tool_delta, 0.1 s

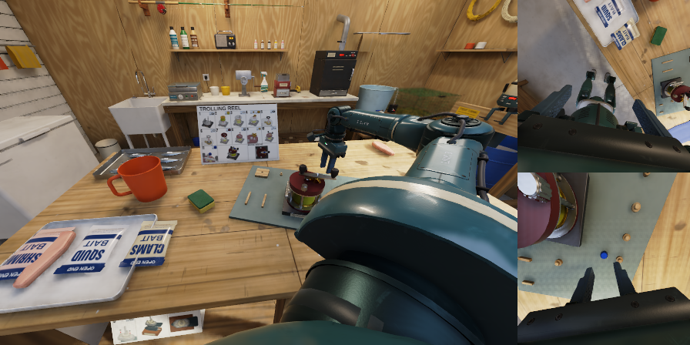R 273 384 584, 0 100 -1, -22 1 97, 36. L -251 -19 116, 0 100 0, 68 0 74, 110. Base. Head -47 35. Camera 493, 0 57 82, 100 0 0

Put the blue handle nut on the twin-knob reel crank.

R499500541500500491500 L500500500
